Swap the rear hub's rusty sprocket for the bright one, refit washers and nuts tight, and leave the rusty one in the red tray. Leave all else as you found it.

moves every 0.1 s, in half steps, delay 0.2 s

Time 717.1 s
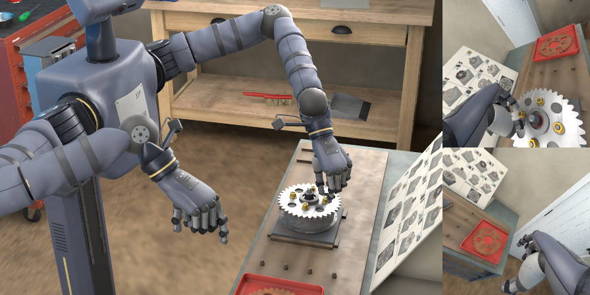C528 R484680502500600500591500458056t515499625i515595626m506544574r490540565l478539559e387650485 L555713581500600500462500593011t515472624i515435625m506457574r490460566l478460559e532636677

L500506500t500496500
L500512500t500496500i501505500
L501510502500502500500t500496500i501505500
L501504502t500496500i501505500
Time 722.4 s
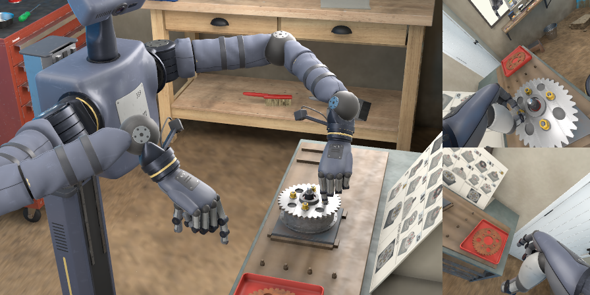C528 R484680502500600500591500458056t515499625i515595626m506544574r490540565l478539559e387649485 L556714580500600499533501594000t522463623i516442625m507456566r491460559l479460553e535654674

L496492502t496476489i505528486m500499498r500499499l500499499
L496488502t497491497i502511496m500499500r500499500l500499500
L496488502502500499500t500501500i500499500m500500501r500500501l500500501
L496488502502496499500t500502500i500498500r500501501l500501501
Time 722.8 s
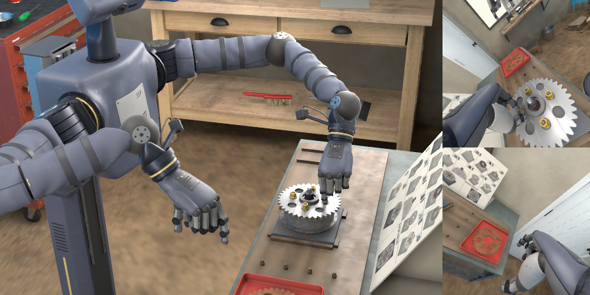C528 R484681502500600500591500458056t515499625i515595626m506544574r490540565l478539559e387649485 L556714581499600500534501594000t523463623i516442625m507455564r490459557l478459552e535654674

L496490502501476497500t500503500i500498500
L498498501499456498500t500504500i499497500
L500500500500444500500t497505501i499495500m500500502r500500502l501501502e492454523
L501500502500440500500t495504501l501502503
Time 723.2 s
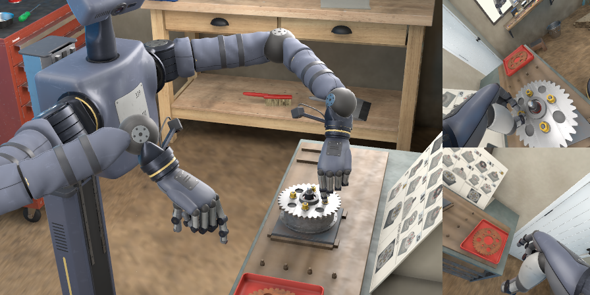C528 R483680502500600500591499458056t515499625i515595626m506544574r490540565l478539559e387649485 L555712581500600500517500599004t522466624i516439626m507456565r490460558l478460553e534651677

L500498500500454500500t494503501m500503505r500499505l501501505
L499498498500470500500m500502505r500500504l500500504
L500500500500484500500t497501500r500501503
Lr500500502l500500502
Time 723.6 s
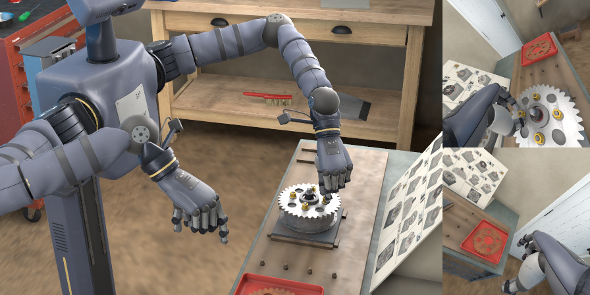C528 R483680502500600500591500458056t515499625i515595626m506544574r490540565l478539559e387649485 L555712581500600500481500598009t516470625i515435626m507458571r490460563l479461558e533641678

Lm499499502r500500502
hold
Rt500495500i500505500 Lt500504500i500497500
Rt500489498i501510498 L500492500t500512500i500489500m500499502r500500501
L500484500t500519500i500481500
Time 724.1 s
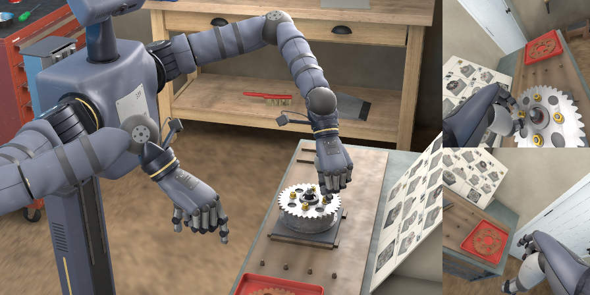C528 R484680502500600500591500458058t515498625i515597626m506544574r490540565l478539559e387649485 L555713581500600500480500598011t515471624i515434626m506457573r490460565l479461559e533640678

L500466500500498500500t500516500
L497450503500494500500e492468506
Rt500499500 L495432509500484500500e484448513
L489426520500472500500e476436521
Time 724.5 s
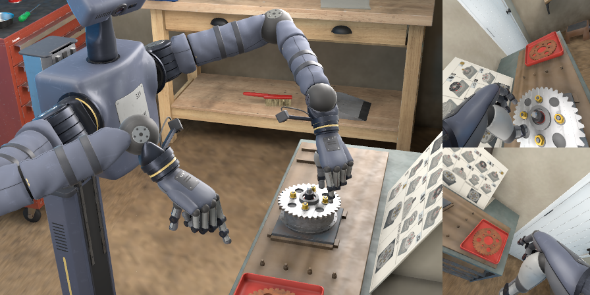C528 R484680502500600500591500458069t515488623i516601625m506544574r490540565l478539559e387649485 L555706581500600500479500598038t515489625i515416626m506457574r490460566l479461559e532637679

L479432542500462500500
L469444561500456500500
L461456577500450500500e461460567
L456466586503444501500e464480574
